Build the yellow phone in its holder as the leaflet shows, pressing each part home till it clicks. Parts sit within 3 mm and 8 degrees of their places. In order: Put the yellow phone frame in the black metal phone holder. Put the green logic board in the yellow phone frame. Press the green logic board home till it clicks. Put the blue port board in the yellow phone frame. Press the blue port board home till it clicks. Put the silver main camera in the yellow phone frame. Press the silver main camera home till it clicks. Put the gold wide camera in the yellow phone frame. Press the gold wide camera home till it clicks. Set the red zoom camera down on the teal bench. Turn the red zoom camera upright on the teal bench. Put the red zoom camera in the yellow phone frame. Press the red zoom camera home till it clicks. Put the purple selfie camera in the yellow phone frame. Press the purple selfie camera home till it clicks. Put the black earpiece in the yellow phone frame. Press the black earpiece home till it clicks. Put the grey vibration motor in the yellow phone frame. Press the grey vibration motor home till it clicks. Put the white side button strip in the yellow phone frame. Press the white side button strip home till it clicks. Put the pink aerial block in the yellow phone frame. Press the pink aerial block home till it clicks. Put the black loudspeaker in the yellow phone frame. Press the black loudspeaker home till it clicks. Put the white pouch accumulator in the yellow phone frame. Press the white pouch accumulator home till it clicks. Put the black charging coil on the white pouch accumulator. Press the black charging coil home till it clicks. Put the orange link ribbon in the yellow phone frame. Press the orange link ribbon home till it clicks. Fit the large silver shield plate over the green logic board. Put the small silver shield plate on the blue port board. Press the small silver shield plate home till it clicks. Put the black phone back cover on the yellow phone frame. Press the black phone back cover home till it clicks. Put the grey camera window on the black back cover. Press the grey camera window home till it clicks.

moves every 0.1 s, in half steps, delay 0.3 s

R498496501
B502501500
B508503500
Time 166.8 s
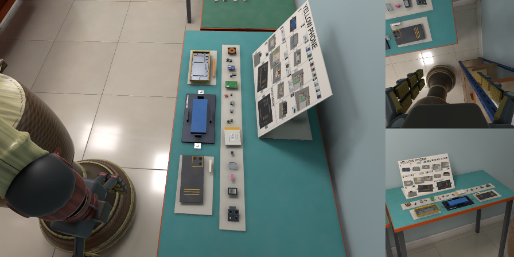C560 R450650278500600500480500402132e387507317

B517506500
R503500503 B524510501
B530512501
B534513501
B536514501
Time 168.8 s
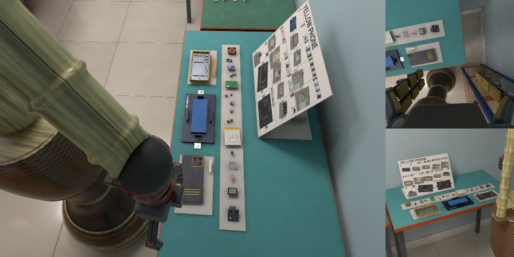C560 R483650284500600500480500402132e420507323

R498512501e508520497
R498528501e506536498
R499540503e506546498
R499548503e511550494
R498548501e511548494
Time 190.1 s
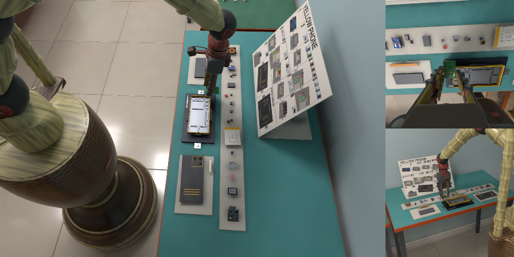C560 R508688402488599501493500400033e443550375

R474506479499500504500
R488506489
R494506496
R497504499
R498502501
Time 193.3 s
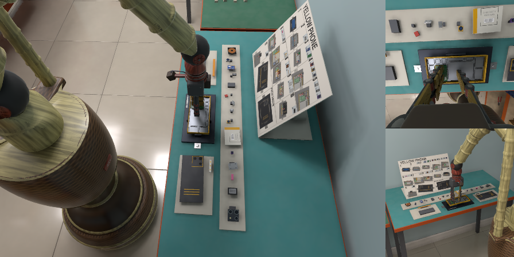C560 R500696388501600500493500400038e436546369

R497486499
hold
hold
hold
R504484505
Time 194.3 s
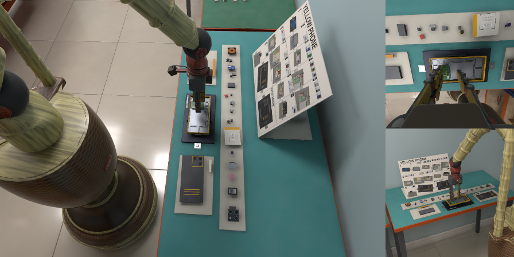C560 R504690393501600500493500400038e435545371

R567496587502502499500
R565496588
R566494590
R566496590
R563500586
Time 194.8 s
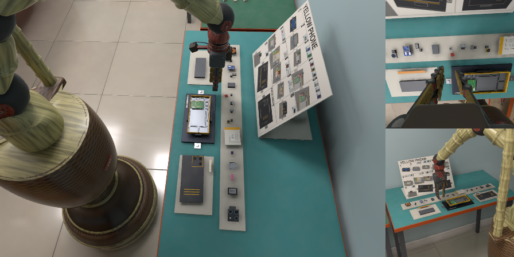C560 R522689416500600499493499400031e446555383

R559506581
R550512568
R537518549
R520520529
R508518512
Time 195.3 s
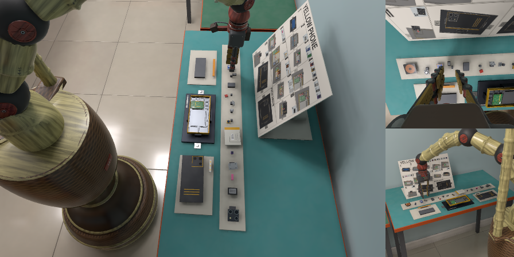C560 R537690438500600499492499400031e455568393

R501512502
R497506499
R497504497
hold
R497500499
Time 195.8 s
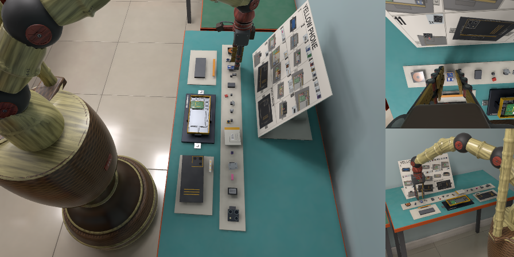C560 R542695444500600500492500400031e459578398

hold
hold
hold
R497504499
R497514499
R497514499500498500500
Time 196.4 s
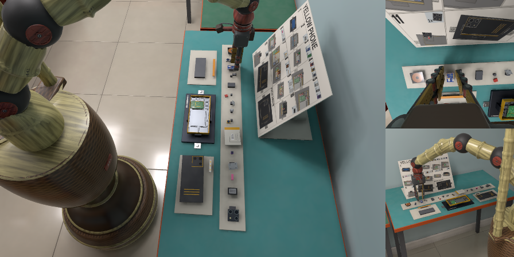C560 R542696444501600500492500400031e459578398

R497506499500498500485
R497500499
hold
hold
hold
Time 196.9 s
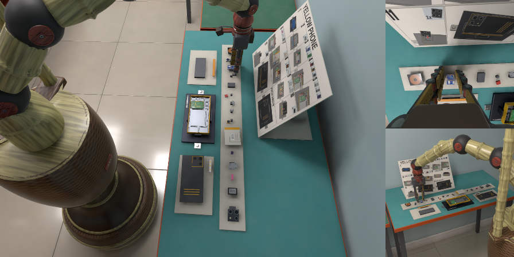C560 R542700444500600500493500400031e460580399

hold
hold
hold
R497492497499500498493
R496476495499500498504
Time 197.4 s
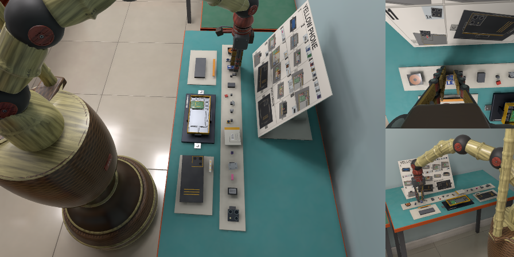C560 R542700444500600500493500400021e460580399

R492458490
R479444463499500496500
R461444433498500494500
R448458408497500492500
R440478398495500491500
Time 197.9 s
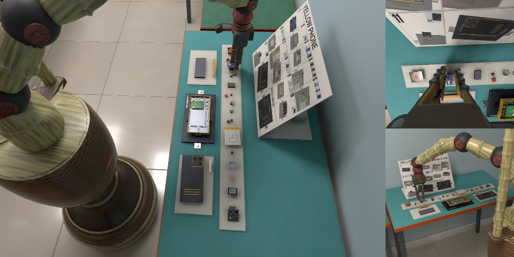C560 R541694442502600500493500400021e459577398

R439494394493500492500
R439498394493500492500
R438498392493502492500
R438498392492502490500
R438496392492500490500
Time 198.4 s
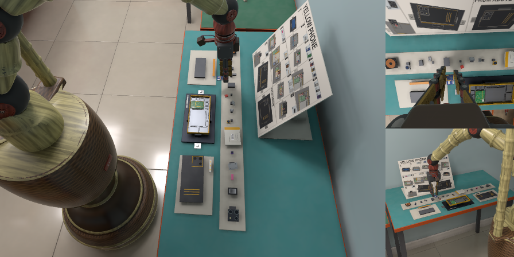C560 R525688414511599496493497400021e443553382

R437498395493500492500
R439498394493500492500
R442498397493500492500
R449500412495500491500
R459502429496502493500
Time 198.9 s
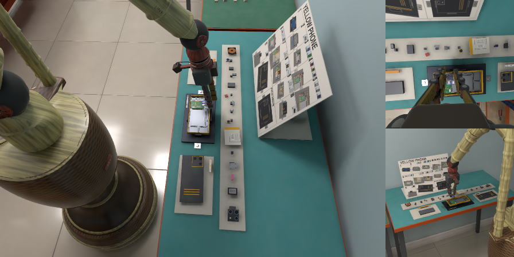C560 R511688388520598492492493400021e432544372

R473506452
R484508472497500499500
R493508485497500499500
R496506493
R497502497
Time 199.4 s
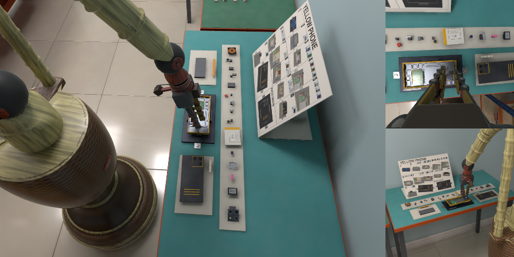C560 R500690369526596489492491401021e422539362

R497500499
hold
hold
hold
R499506498501504502500
R499512498501506502500
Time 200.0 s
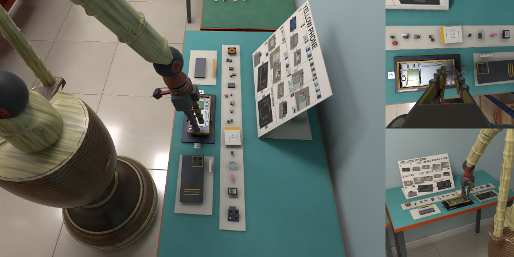C560 R500692368526596488492490401021e422541362

R499510498
R497504499500502500514
R497500499500500500505
R497498499500500500500
hold
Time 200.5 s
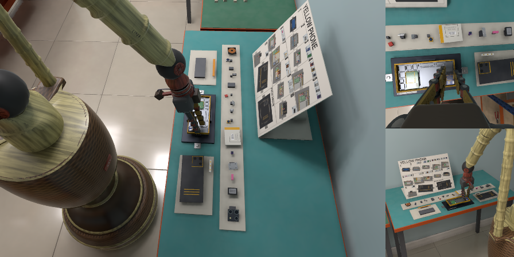C560 R500694368525596488489490401021e425542362

hold
hold
hold
R497496499
R498494501501500502500
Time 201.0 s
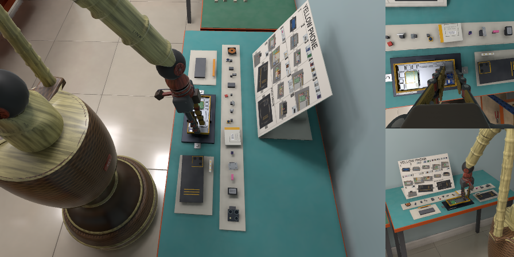C560 R500694368524596488489490401026e425542363

R496494506506498513500
R492496513513498525500
R494498519517496530500
R494500521517496530500
R496502514513498519500
R496506506
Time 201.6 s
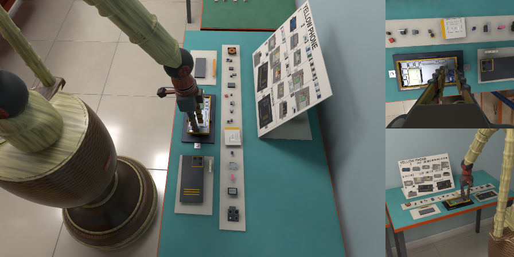C560 R499694370510599495492495400026e432541362

R496506499
R497506499
hold
hold
R497494499
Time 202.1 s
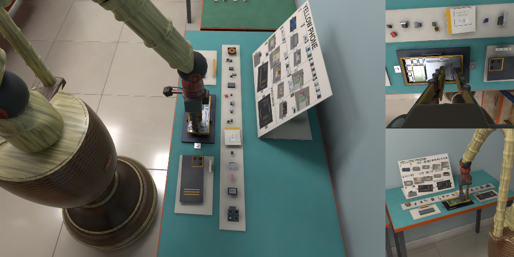C560 R499696372501600500493500400026e436543361

R497486499
hold
hold
R497496499
hold
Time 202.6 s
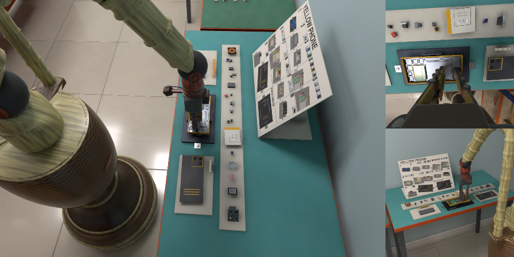C560 R499694372501600500493500400026e435543361

R500494500
R503482509
R509470527500500500503
R524470559
R534478590
R543488608
R546494611500498500503
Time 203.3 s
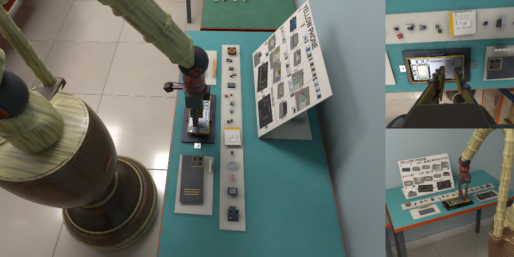C560 R500691375501600500492500400026e434541362

R546496611502498499496
R546496611502500499500
R545496614
R545498614502500499505
R546498613
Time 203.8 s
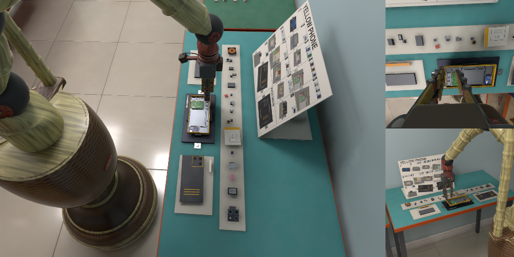C560 R512689406500600499493499400030e442549379

R546498611502500499514
R544500612
R543504608
R537514591
R527522569503500497497
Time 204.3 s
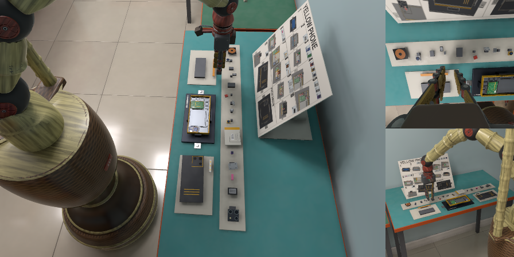C560 R525689437500600499493499400025e450563396

R515526539
R505522515
R501516502
R499508498
R497502499
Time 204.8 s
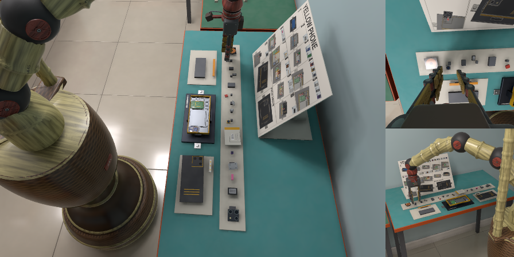C560 R533694456500600499493499400039e455575405

R497500499
R497498499
hold
hold
R497506499
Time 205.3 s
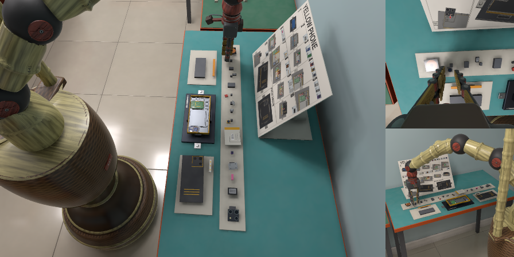C560 R533697457501600500493500400025e455577405

R497514499
R497516497
R497510499
R497506497
R497502499
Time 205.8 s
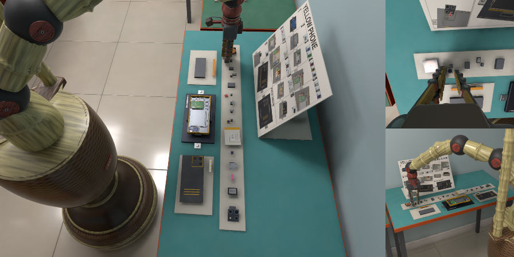C560 R533700457501600500493500400025e456579405

R497502499
hold
hold
R497502497500502500490
R497502497500502500490
R497502497500500500490
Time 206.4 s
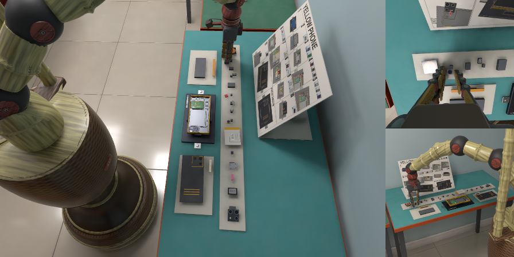C560 R533701457501600500493500400025e456580406

hold
hold
R497502499499500498487
hold
R496500499500500500500
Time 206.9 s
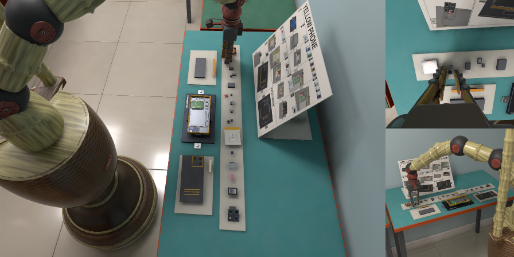C560 R533701457501600500493500400017e457580406

hold
R495500497500500500494
hold
hold
R495480497
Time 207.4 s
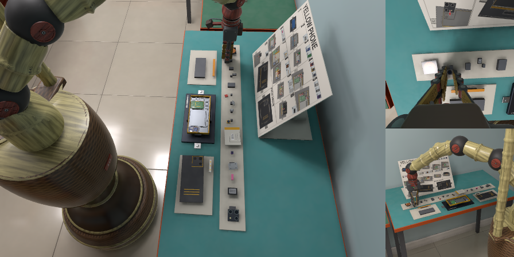C560 R533701457501600500492500400015e456580406

R493458492
R484436465504500499500
R468434431506500500500
R456450401508500499500
R449476386507500502500
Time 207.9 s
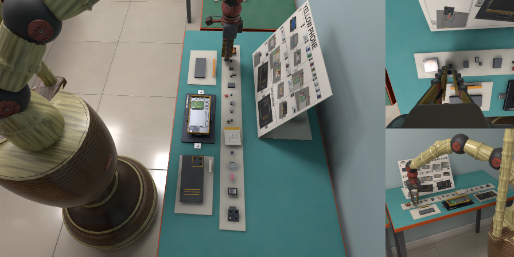C560 R532696456501600500493500400015e455577405

R448494382507500502500
R448498384507500502500
R448498384508500499500
R450500388508500499500
R454502401506500500500
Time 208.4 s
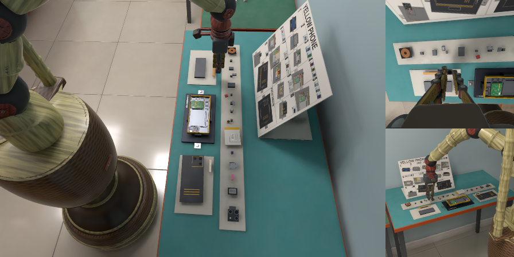C560 R519689425502600509493509401015e444553384

R462506420504500501500
R476508447
R485510469501498502500
R493508485
R496508493
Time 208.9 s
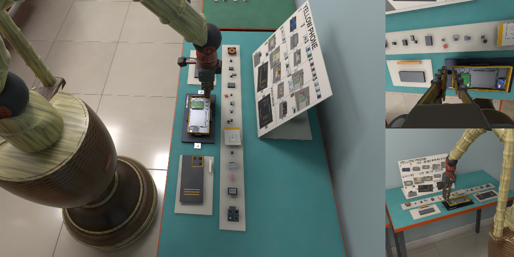C560 R509690402503599516493516402015e439546371

R497504499
hold
R497498499
R497498499
hold
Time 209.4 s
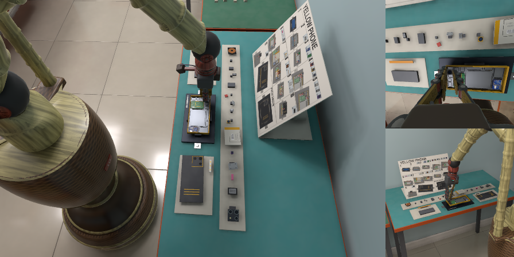C560 R509693400502599516494516401015e439547369

hold
R499502498499500498500
R499506498
R497506499
R497502499500500500514
R497498499500500500505
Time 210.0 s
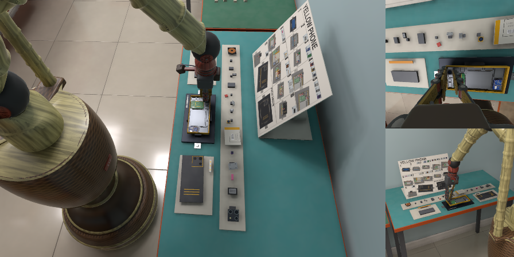C560 R509693400502599515494515401015e440547369

hold
hold
hold
hold
hold
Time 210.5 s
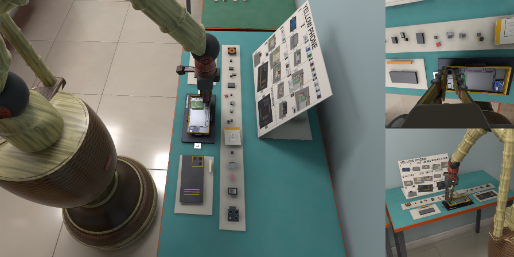C560 R509695400502599515494515401020e440548370

R499494498
R500490500
R501490508492500501500
R503494516484500501500
R505498521480500503500
R505498521480500503500
R502498512487500500500
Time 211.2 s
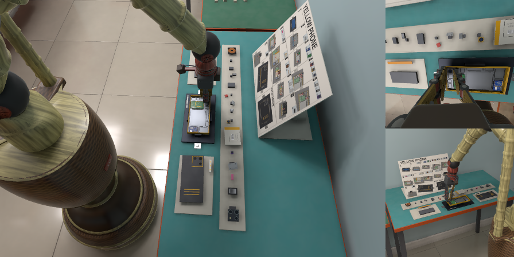C560 R509694400502599513494513401020e440548371

R499500503
R497504497
R497506497
hold
hold
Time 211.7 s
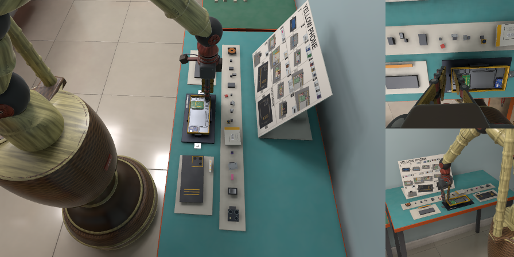C560 R510694405501600500493500400020e442550377

R497494499
R497486499
R497486499
R497490499
hold
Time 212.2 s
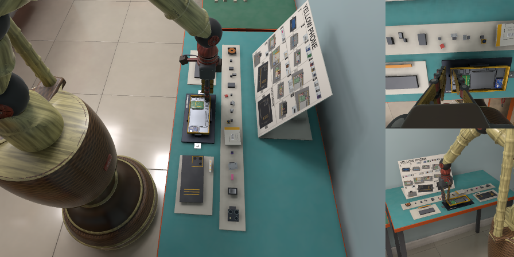C560 R510695404501600500493500400020e442550378

hold
R503484491
R512474479500502500513
R531472454
R546482430500502500500
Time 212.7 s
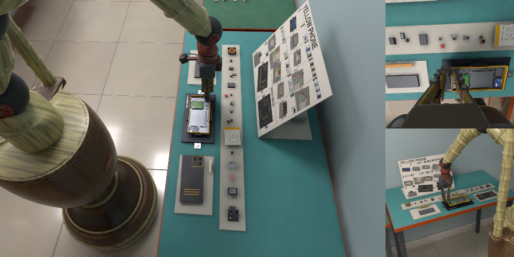C560 R510693404501600500493500400020e441549377

R556492416500504500500
R557504418500504500500
R547516432
R532526451499502498500
R514526474
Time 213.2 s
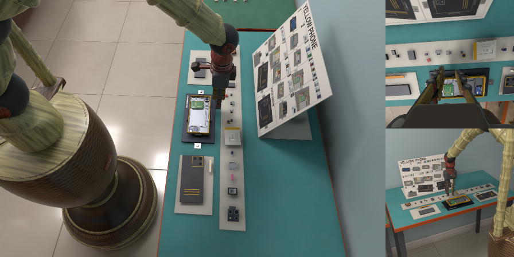C560 R522689388501600500491500400033e445549370

R504520488
R499512496
R497508499
R497504499
R497502499500500500500
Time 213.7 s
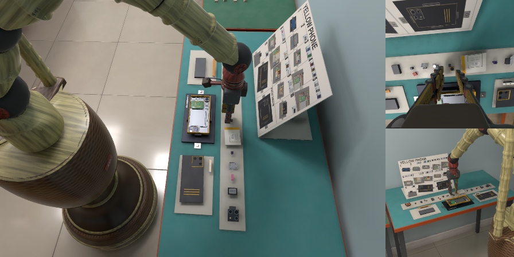C560 R528696379501600500490500401033e452556365

hold
hold
hold
R497506499
R497514499500498500500
R497518499
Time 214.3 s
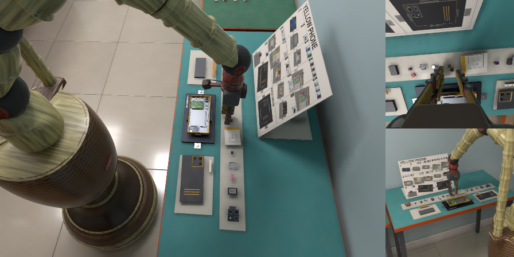C560 R528697379501600500490500401033e452556365

R498512501
R497508499
R497504499
hold
hold
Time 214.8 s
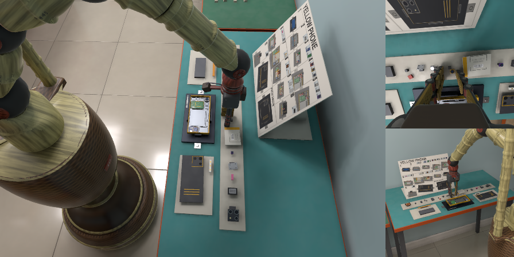C560 R528701379501600500491500400033e454559366

R497506499500500500490
R497506499500500500490
R497506499500500500490
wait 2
R497506499500500500477
hold
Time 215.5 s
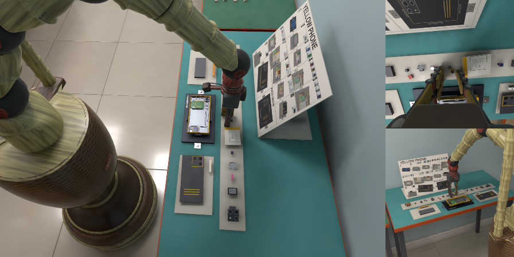C560 R528701379501600500491500400033e454559366

R495504497
hold
hold
hold
hold
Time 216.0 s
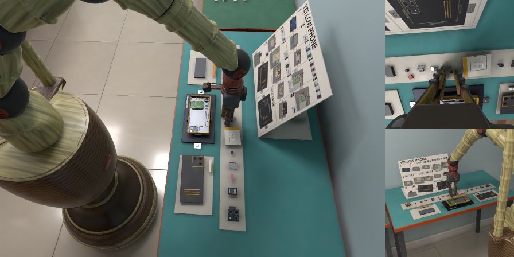C560 R529701380501600500491500400020e454559366

hold
R496502499500500500495
hold
hold
R496502499500500500504
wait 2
R496484499
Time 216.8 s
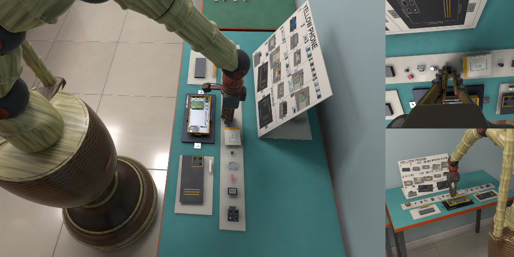C560 R528701379501600500491500400012e454559366

R492464503
R473438520506498498500
R448430539512498498500
R427448558518498498500
R415478569521498499500
R420500565522498501500
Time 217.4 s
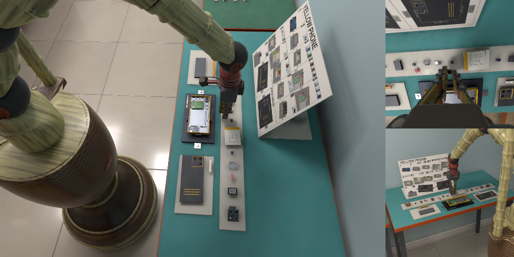C560 R525693383502600503491503400012e450554366

R437504551517498501500
R458508531513498500500
R474510517
R487512506504500501500
R496508501
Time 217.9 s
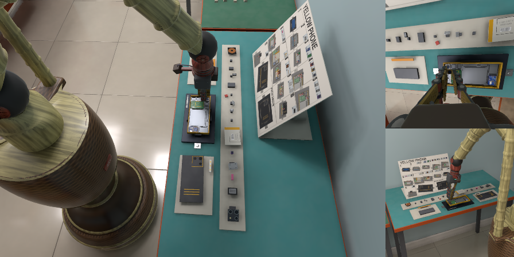C560 R506690398503598518493518402012e437544367

hold
R497500499
hold
R497500499
hold
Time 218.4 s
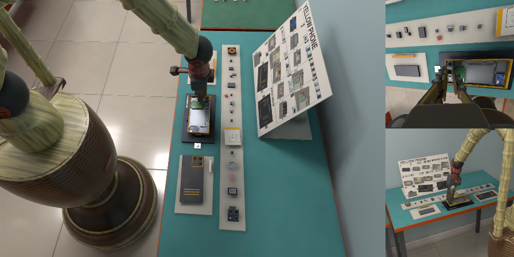C560 R504693400503598521493521402012e437545368

hold
hold
R497502499
R497506499501500502500
R499508498
R499504498500500500514
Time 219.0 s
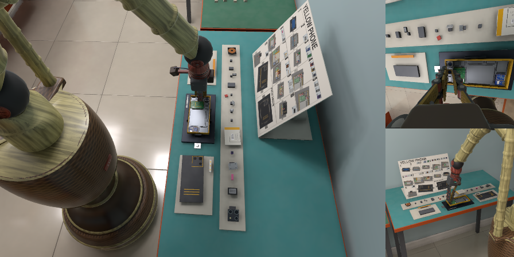C560 R504693400503598521493521402012e437546368

R497500499500500500505
hold
hold
R497496499
R497492499
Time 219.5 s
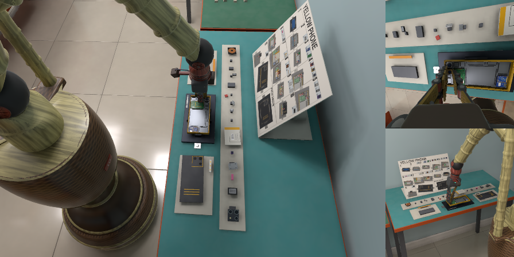C560 R504695400502598521493521402015e438547368

R498488501497500499500
R501490508489500499500
R503494516479500501500
R507498521473500501500
R507498521473500501500
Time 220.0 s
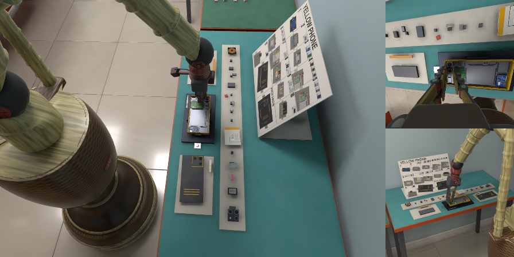C560 R504694400502598520493520402017e438546368

R504498511484500501500
R498502501494500500500
R499504496
R497504499
R497504499
